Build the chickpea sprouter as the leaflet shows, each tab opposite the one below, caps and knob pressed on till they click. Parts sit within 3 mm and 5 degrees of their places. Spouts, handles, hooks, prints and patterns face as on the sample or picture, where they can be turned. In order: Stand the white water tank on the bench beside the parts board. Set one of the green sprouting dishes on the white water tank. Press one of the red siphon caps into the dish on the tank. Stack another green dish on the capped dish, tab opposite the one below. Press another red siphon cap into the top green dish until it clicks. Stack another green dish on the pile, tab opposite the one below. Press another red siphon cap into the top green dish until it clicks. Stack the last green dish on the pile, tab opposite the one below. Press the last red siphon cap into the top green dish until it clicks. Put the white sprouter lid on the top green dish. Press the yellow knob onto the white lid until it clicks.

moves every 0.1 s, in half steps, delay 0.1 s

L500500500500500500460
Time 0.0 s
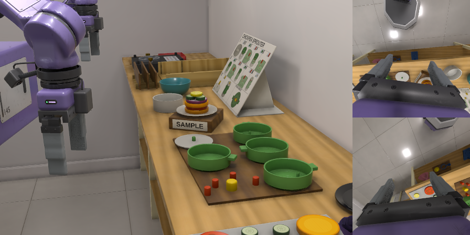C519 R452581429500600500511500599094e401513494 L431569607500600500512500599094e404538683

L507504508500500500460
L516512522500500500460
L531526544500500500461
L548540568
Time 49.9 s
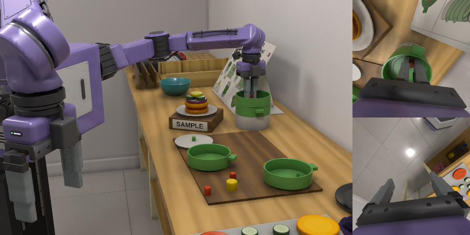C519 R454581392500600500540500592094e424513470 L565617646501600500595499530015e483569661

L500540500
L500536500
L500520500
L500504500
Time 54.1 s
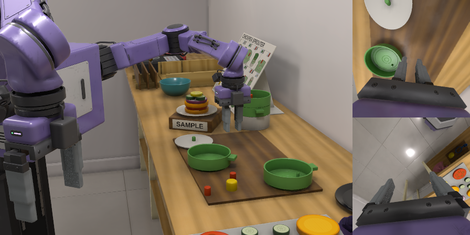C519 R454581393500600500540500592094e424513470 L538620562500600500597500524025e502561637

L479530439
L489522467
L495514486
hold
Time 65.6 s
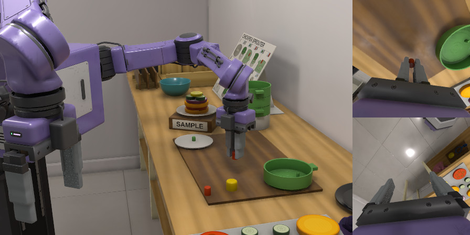C519 R454581392500600500540500592094e424513470 L538624534500600499574499433016e510565613

L541460633
L541460633
L541460635e463496587
L541460637e460500581
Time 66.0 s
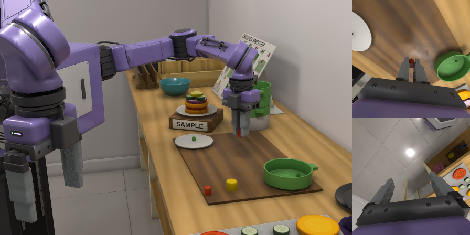C519 R454581393500600500540500592094e424513470 L545616558500600499574499433016e504563634

L541462637e460508575
L541460635
L541460635
L541460635
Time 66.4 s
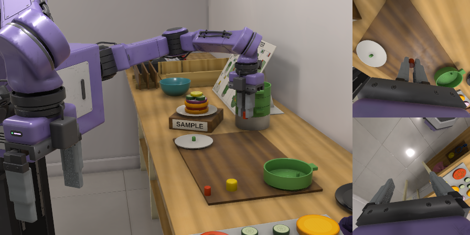C519 R454581393500600500540500592094e424513470 L552609580500600499574500433016e498564645

L541460633
L541460633
L541460633
L541462633
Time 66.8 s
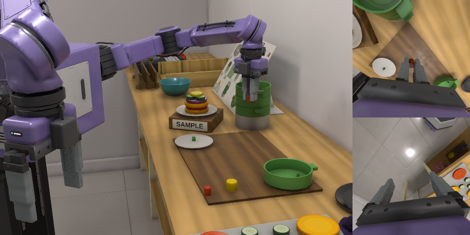C519 R454581393500600500540500592094e424513470 L559603602500600499574500433016e492563652

L539466631e485506517
L538470623
L532482604
L524494580
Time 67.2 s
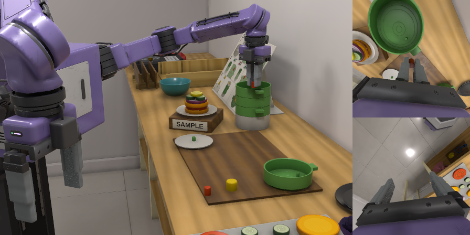C519 R454581393500600500540500592094e424513470 L565597623500600499574500433016e490564654

L516504549
L508508525
hold
L500504502
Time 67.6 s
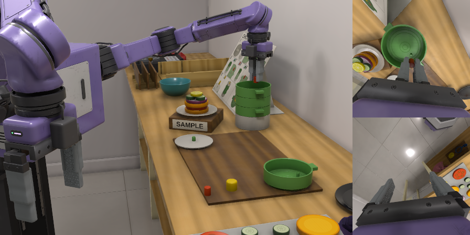C519 R454581393500600500540500592094e424513470 L568598631500600500574500433016e490564654

hold
hold
hold
L500516498
L500532498
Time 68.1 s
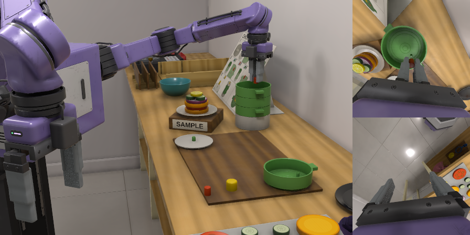C519 R454581393500600500540500592094e424513470 L568598631500600500574500433016e490564654

L498544498
L498546500
L500542500
L500538500
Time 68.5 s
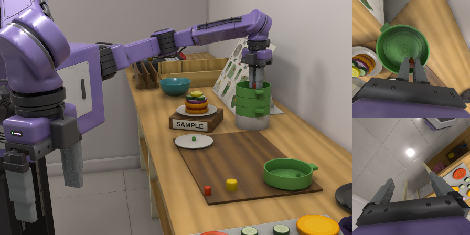C519 R454581393500600500540500592094e424513470 L568605631500600500574500433016e489566656

L500534500
L500532500
L500530500
L500536500
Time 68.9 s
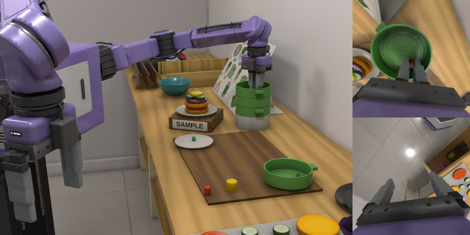C519 R454581392500600500540500592094e424513470 L568609631501600500574499433016e489567656

L500538500
L500536500
L500520500
L500504500
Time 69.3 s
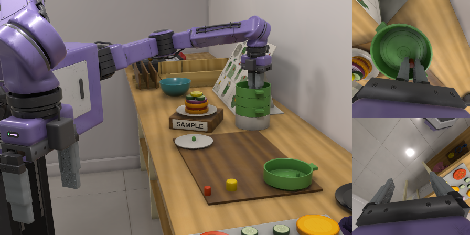C519 R453582392501600500540499592094e425513470 L568609631501600500574499433016e489567656

L500496500
L500492500
L500490500
hold
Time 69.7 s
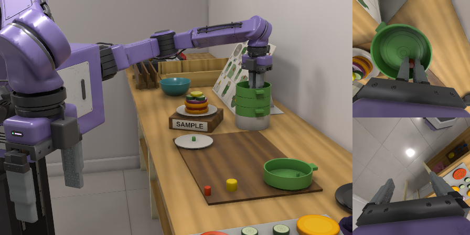C519 R454581393500600500540500592094e424513470 L568608631500600500574500433016e489567656

hold
hold
hold
L498504500
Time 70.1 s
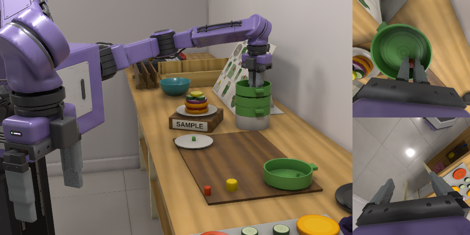C519 R454581393500600500540500592094e424513470 L568608631500600500574500433016e489567656

L498506500
L498508500
L498504500500500500510
hold
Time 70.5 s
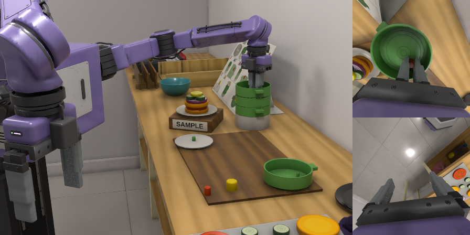C519 R454581393500600500540500592094e424513470 L568609631500600500574500433016e489567656

hold
L500500500
L500498500
L500484500
L500466500
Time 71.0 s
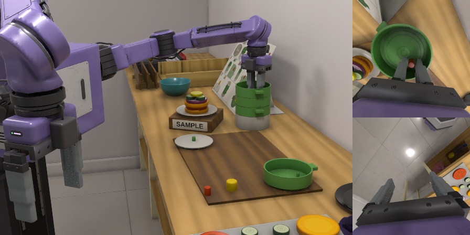C519 R454581393500600500540500592094e424513470 L567609631500600500574500433026e489567656

L500442498
L499428492
L498432472e515484483
L496450448
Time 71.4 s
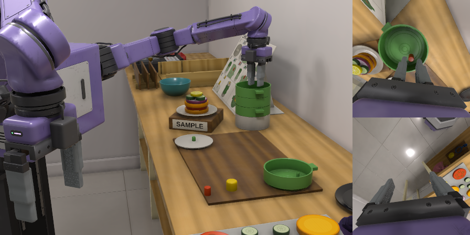C519 R454581393500600500540500592094e424513470 L567598630500600499574500433026e490564655

L493480412
L491504386
L490522368500502500500
L489534360500504500500
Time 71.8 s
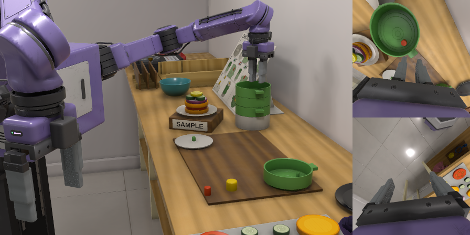C519 R454581393500600500540500592094e424513470 L566597614500600500574500433026e494562650

L489540358500504500500e536502453
L489542358500504500500
L489540360500504500500
L489540360
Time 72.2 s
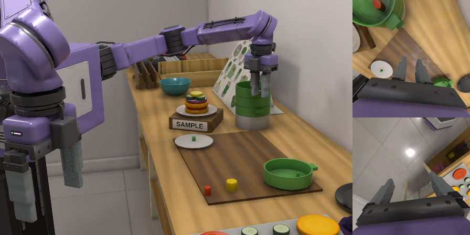C519 R454581393500600500540500592094e424513470 L565603591500600501572500431026e500562642

L489540360498504500500
L489540358498504500500e538506419
L489542360e537514413
L489542360500504498500
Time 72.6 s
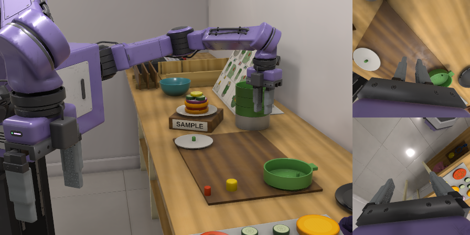C519 R454581393500600500540500592094e424513470 L563609571500600500571501430026e504562633

L489542360500504498500
L489542360500506498500
L489544364
L492544374e512524393
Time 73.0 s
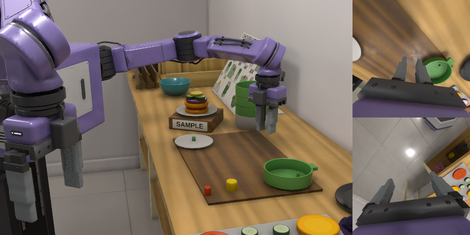C519 R454581393500600500540500592094e424513470 L561617545500600501569501428026e510564612

L494544396498502500500e505526409
L496540424
L497530456
L498520480
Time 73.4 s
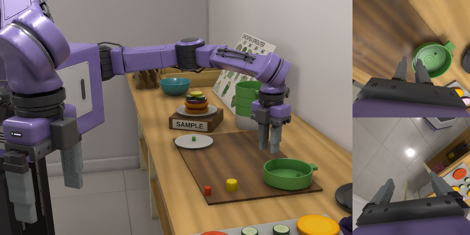C519 R454581392500600500540500592094e424513470 L560623531499600500568501427026e511568599

hold
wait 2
L500500500
hold
L500500500
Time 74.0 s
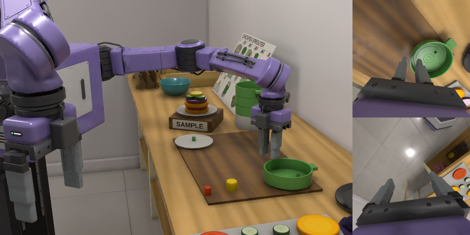C519 R454581393500600500540500592094e424513470 L560625530500600500568500427026e511568598

L500504500500502500500
L502514500500504500500
L502526500
L502538500500504500500
L502540500
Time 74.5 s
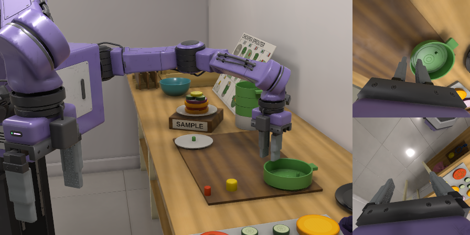C519 R454581393500600500540500592094e424513470 L560628530500600500567500426026e511569598

L502536502
L500524500
hold
L498506500
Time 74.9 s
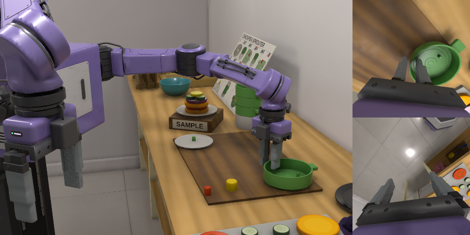C519 R454581393500600500540500592094e424513470 L560633530500600500566500425026e511571597

hold
L500500502500500500474
hold
hold
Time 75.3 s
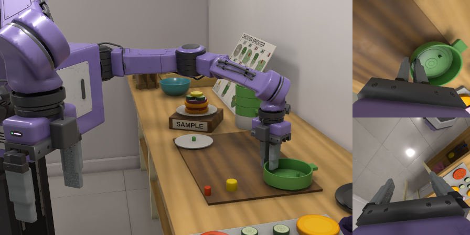C519 R454581393500600500540500592094e424513470 L560633530500600500566500425004e511572597

L500500500
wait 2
L500482500
L500462506
L500436524500494498500e500474530
L496422550500488498500e500468556
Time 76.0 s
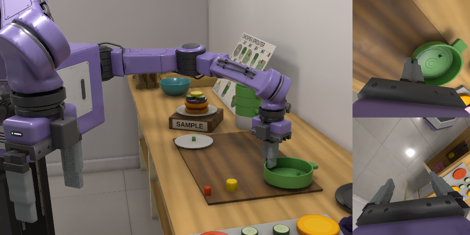C519 R454581393500600500540500592094e424513470 L560630530500600500566501425004e511569598

L494420577500474498500
L493426595500464500500
L494434607500456502500
L493442611500450502500
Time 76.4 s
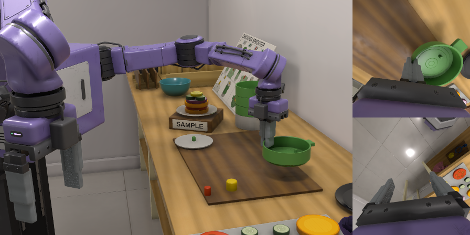C519 R454581393500600500540500592094e424513470 L560618542501600500576499435004e510563612

L493446613500448502500e476474596
L491448615500448500500
L493448615500448500500
L493448615500448500500
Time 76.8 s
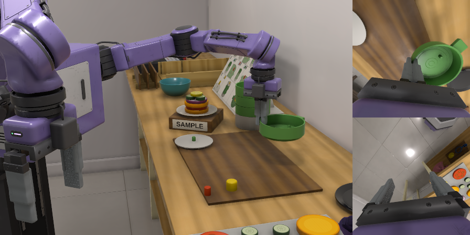C519 R454581393500600500540500592094e424513470 L559609560500600500591500460004e506559628

L493448615500446500500
L493448615500446500500
L493448615500448500500e458496572
L493450617500448500500
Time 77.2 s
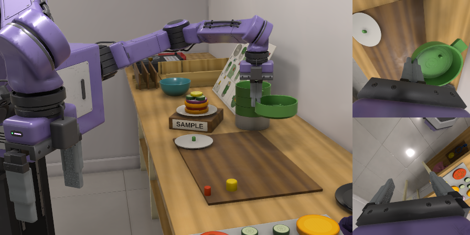C519 R454581393500600500540500592094e424513470 L558602576501600500599499485004e501556638

L491454617500448502500
L493456619500448500500
L493460619500448500500
L494466621500448500500
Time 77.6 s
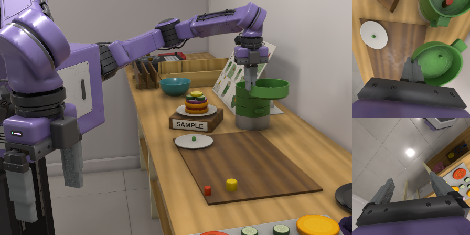C519 R454581393500600500540500592094e424513470 L557594595500600500599500514004e494556648

L492476623502446500500
L492486623502448502500
L493498615502454500500
L494508603500462500500
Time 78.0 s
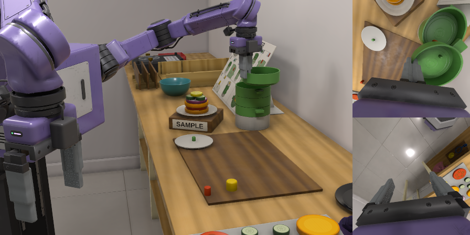C519 R454581393500600500540500592094e424513470 L555590617500600500589500545004e485559658

L496518575500474500500
L498520548
L498516522502494500500
hold
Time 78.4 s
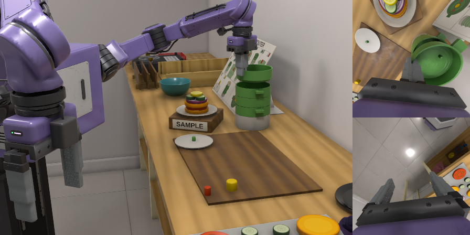C519 R454581393500600500540500592094e424513470 L555592629500600499582500557004e481563662

hold
L500498500
hold
hold
L500512500
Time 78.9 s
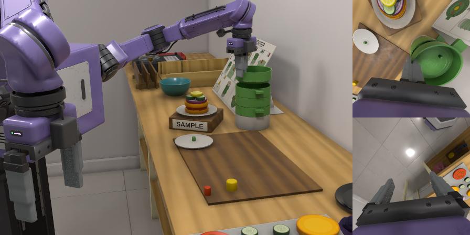C519 R454581393500600500540500592094e424513470 L555593630500600500582500558004e481563662

L498524500500502500500
L498532500
L498528500
L500518500
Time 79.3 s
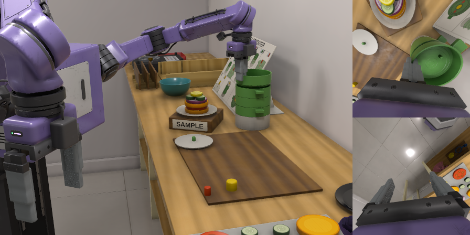C519 R454581393500600500540500592094e424513470 L554597630500600500582500557004e481565663

L500510498500500498525
hold
hold
hold
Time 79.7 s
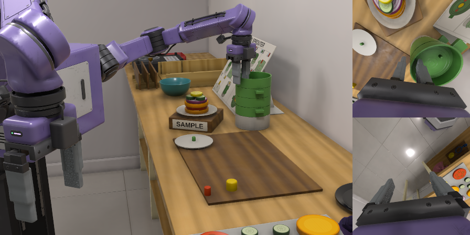C519 R454581393500600500540500592094e424513470 L554599630500600500582500557029e480565663

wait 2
L500482500
L498466498
L495452486
L489452469
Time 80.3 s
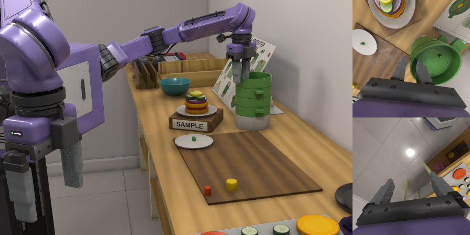C519 R454581393500600500540500592094e424513470 L554596630501600500582500557029e481564662

L481466437500502500500
L473484408500504502500e517486485
L465508384500506502500
L462522371500508502500
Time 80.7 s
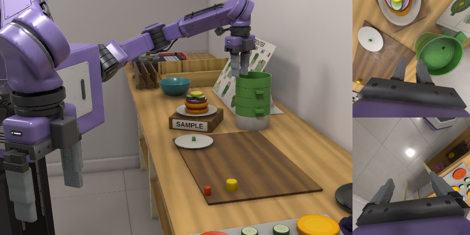C519 R454581393500600500540500592094e424513470 L552591622501600500583500556029e482561661

L459532367500510500500
L459534365500512500500
L459536365498512500500
L459538365498514500500e540480453
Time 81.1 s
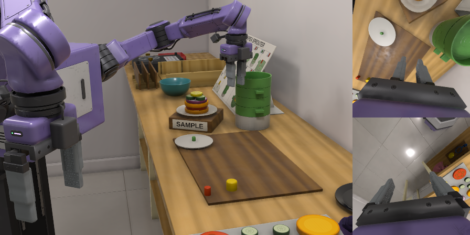C519 R454581393500600500540500592094e424513470 L545595598500600501586499552029e488558655

L459538365498514500500e544480444
L459538365498516500500e547482436
L459536363498516500500e548480428
L459536365498516500500e548482420
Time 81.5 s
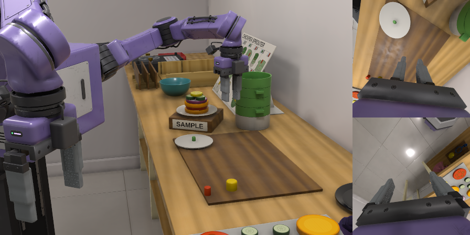C519 R454581393500600500540500592094e424513470 L538601576500600501590500545029e495554645

L459536363498516500500e547484412
L459538365498514500500e545488406
L459538363498514500500e542490398
L459538365498516500500e538494393
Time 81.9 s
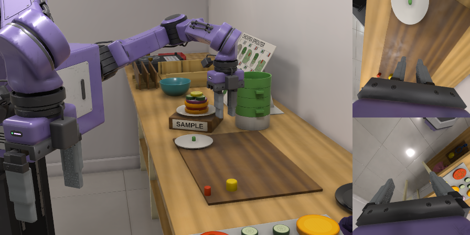C519 R454581393500600500540500592094e424513470 L533606557500600501593500538029e501552634

L459536363498516498500e533500385
L459538365498516498500e527504382
L461538363498514498500e518506378
L461538365498512500500e512512375
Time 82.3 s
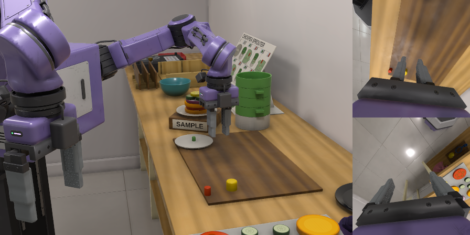C519 R454581393500600500540500592094e424513470 L525613532500600501596500529029e508552611

L461538369498510500500e504518377
L464540378498508500500e499526384
L472540402498506498500
L478538427498506498500
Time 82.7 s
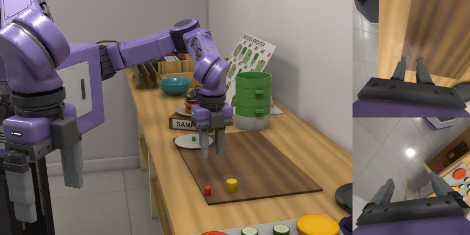C519 R454581392500600500540500592094e424513470 L519620511499600501597500523029e508555592

L489530457
L496520478
L499510492
hold
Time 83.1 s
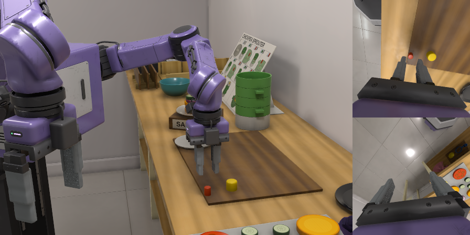C519 R454581392500600500540500592094e424513470 L517624504500600500598500521029e507557587

hold
hold
L500514500
L500528500
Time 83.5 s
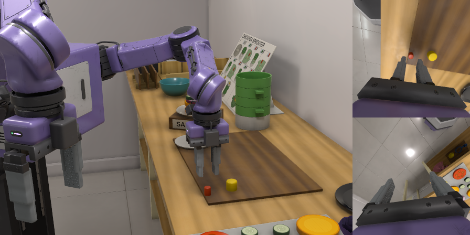C519 R454581393500600500540500592094e424513470 L517625504500600500598500521029e507557586

L500548500
L500558500e506534494
L498556500
L498546500
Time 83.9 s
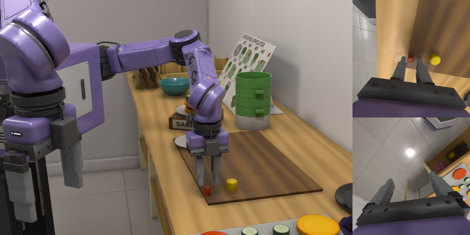C519 R454581393500600500540500592094e424513470 L517633504500600500598500521029e508561586

L500528500
hold
hold
L500500500500500500471
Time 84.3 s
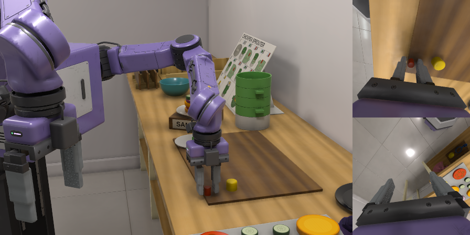C519 R454581393500600500540500592094e424513470 L517637504500600500598500521029e508563585

hold
hold
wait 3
L500482502
L500464506
